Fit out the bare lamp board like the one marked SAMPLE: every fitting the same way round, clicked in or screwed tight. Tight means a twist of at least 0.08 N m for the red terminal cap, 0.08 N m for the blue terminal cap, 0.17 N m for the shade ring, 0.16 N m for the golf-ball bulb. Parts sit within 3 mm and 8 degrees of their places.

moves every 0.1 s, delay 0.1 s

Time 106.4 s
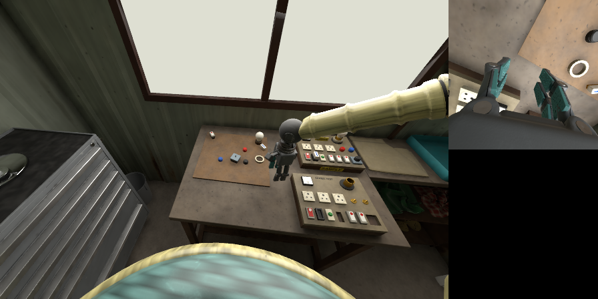C545 R554651371501600500488500599059e632524318

R458502546501495501500
R459502546501495500500
R458502546501495500500
R457502546501494500500
R457502546501494501500
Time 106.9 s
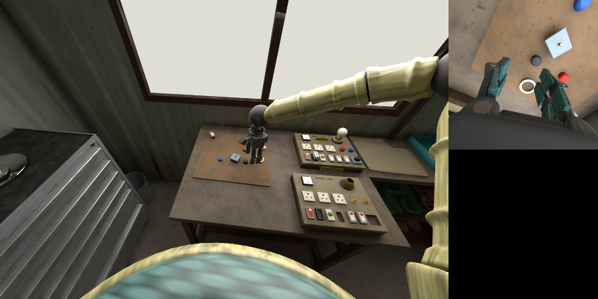C545 R533652394500600500480500598059e614530334

R458502546501495501500
R459502546501495500500
R458502546501495500500
R458503547501495500500
R459503546501495500500
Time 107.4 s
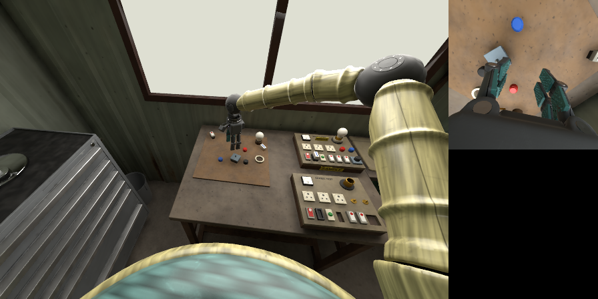C545 R509653419500600499469501595059e591543348

R459502546502494500500
R460502545502495500500
R461502544501495500500
R470506535501496500500
R483510521502498500500
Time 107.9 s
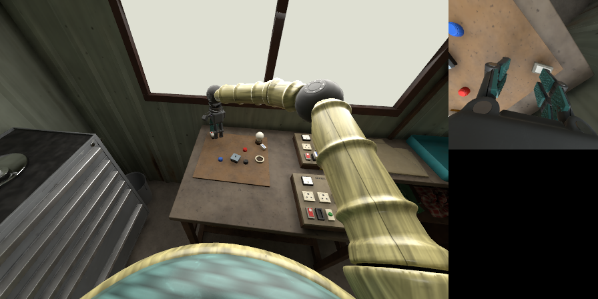C545 R484654445499600499459501591059e555564357

R494509510
R500504504
hold
hold
hold
